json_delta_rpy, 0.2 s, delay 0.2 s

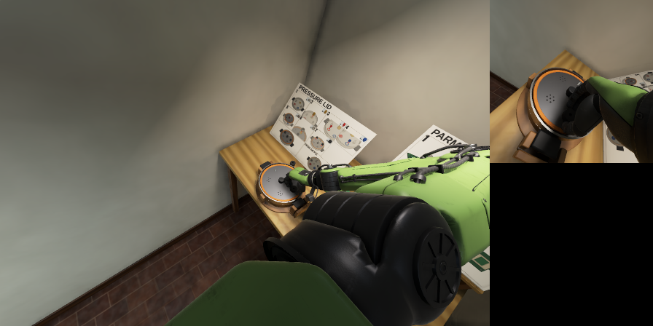R 284 -432 82, -2 0 -100, 100 -6 -2, 32, tips 15 23 124, 23 70 125, 6 70 125, -10 40 66. Base. Head -37 54. Camera 108 -45 784, 46 -35 -81, -61 -80 0

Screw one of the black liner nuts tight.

{"arm": {"position": {"x": 0.1, "y": -1.0, "z": 0.3}, "rotation": {"roll": -0.2, "pitch": -0.1, "yaw": 0.2}}}
